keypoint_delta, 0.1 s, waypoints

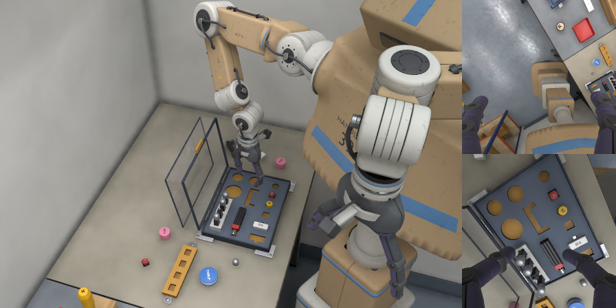R 38 1129 1022, 1 100 1, 63 0 -78, 60, tips 0 -38 146, 0 38 146. L 166 609 402, -2 100 -1, -66 0 75, 126, tips 0 75 146, 0 -74 147. Base. Camera 1275, -1 71 70, 100 1 0

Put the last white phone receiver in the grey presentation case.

R519530584543501518453500474t500500500i500500500 L500500500 B500500500
